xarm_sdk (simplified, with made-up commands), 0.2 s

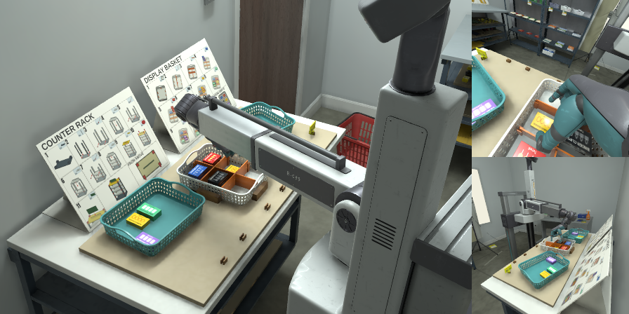R 665 -240 113, 14 -38 -91, -97 -25 -5, 39, tips 12 1 119, 15 77 123, 7 32 70, -8 28 65, -17 31 57. Base. Camera -341 934 1139, 53 -63 -56, -76 -65 1
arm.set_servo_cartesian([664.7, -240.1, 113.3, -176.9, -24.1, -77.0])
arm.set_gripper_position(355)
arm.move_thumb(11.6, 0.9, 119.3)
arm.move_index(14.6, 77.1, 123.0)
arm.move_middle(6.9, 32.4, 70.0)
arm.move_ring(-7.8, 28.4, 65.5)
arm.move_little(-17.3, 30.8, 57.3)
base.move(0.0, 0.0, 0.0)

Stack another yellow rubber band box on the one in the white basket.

arm.set_servo_cartesian([668.4, -208.5, 128.2, -177.7, -22.2, -61.7])
arm.set_gripper_position(220)
arm.move_thumb(14.6, 16.9, 122.3)
arm.move_index(14.2, 76.4, 123.1)
arm.move_middle(6.9, 33.4, 78.0)
arm.move_ring(-7.9, 29.4, 70.7)
arm.move_little(-17.3, 30.8, 63.3)
base.move(-0.1, 0.0, 0.0)
